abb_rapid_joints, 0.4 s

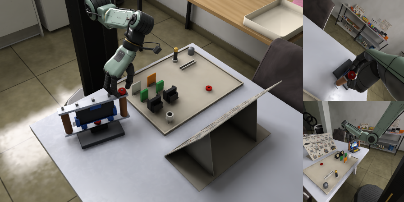R joints -34 17 94 -38 -104 73, 578 188 954, 0 1 -100, 63 -78 0, 35, tips 18 28 148, 31 83 150, 8 82 150, -13 50 73. Torso joints 760. Base. Camera 1455 265 1778, -70 3 -71, 4 100 1
MoveAbsJ [-33.7,16.9,94.2,-37.8,-103.5,73.0], vmax, fine, tool0;
g_MoveTo 35.3;
Set_thumb [18.5,28.4,148.3];
Set_index [30.9,83.2,149.6];
Set_middle [7.5,82.4,149.6];
Set_ring [-13.5,50.0,72.6];
Set_torso [759.9];
Set_base [0.0,0.0,0.0];

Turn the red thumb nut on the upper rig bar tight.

MoveAbsJ [-33.0,14.9,97.3,-36.2,-99.9,66.4], vmax, fine, tool0;
g_MoveTo 36.0;
Set_thumb [18.8,27.7,148.3];
Set_index [30.8,83.8,149.6];
Set_middle [8.5,83.5,149.6];
Set_ring [-13.5,48.9,78.6];
